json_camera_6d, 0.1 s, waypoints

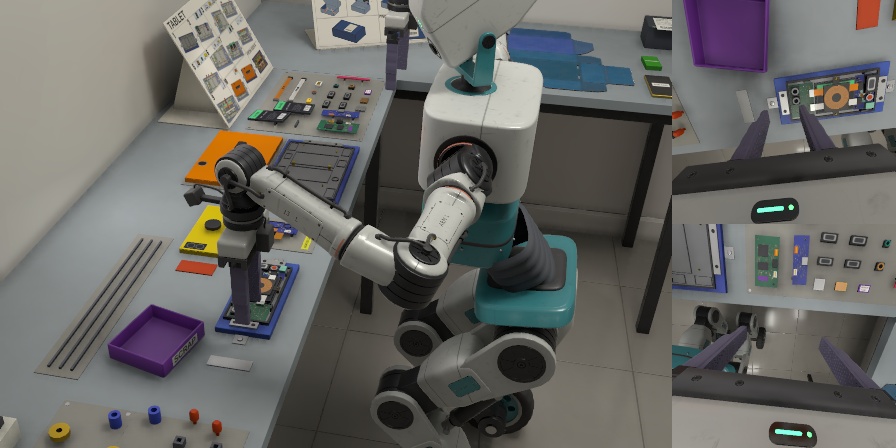R 150 -370 2002, -2 84 54, 26 -52 82, 128. L -147 136 1355, -1 85 53, 20 -52 83, 53. Base. Camera 1726, 2 -84 -54
{"right": {"position": [0.150, -0.370, 2.002], "rotation": [-0.964, -0.156, 0.215, 0.265, -0.515, 0.815], "gripper": 0.128}, "left": {"position": [-0.147, 0.136, 1.355], "rotation": [-0.979, -0.118, 0.165, 0.202, -0.518, 0.831], "gripper": 0.053}, "base": [0.000, 0.000, 0.000]}

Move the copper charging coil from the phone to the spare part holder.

{"right": {"position": [0.149, -0.370, 2.002], "rotation": [-0.964, -0.156, 0.215, 0.265, -0.515, 0.815], "gripper": 0.128}, "left": {"position": [-0.142, 0.113, 1.398], "rotation": [-0.979, -0.122, 0.166, 0.205, -0.527, 0.825], "gripper": 0.053}, "base": [0.000, 0.000, 0.000]}
